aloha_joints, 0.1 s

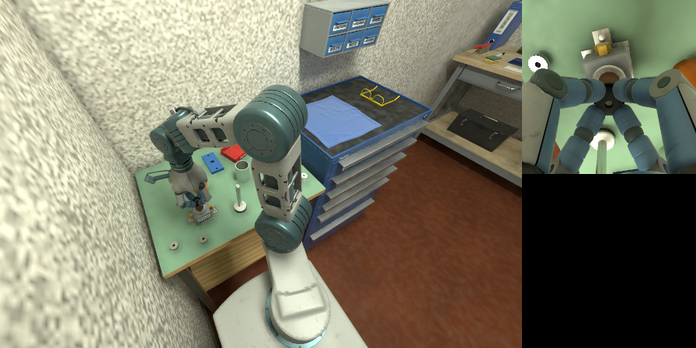R joints 16 -51 2 120 0 59 89, 472 130 955, 0 0 -100, 58 -81 0, 18, tips 0 -18 157, 18 0 157, 0 19 158, -19 0 157. Torso joints 563. Base. Camera 10 127 1534, 59 -31 -74, -46 -89 0
[0.276, -0.883, 0.034, 2.087, 0.000, 1.023, 1.554, 0.12, 0.000, -0.018, 0.157, 0.018, 0.000, 0.157, 0.000, 0.019, 0.158, -0.019, 0.000, 0.157, 0.563, 0.000, 0.000, 0.000]

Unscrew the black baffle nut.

[0.315, -0.935, 0.052, 2.063, 0.001, 1.029, 1.104, 0.02, 0.000, 0.005, 0.144, -0.015, 0.000, 0.134, 0.000, -0.017, 0.133, 0.014, 0.000, 0.135, 0.563, 0.000, 0.000, 0.000]
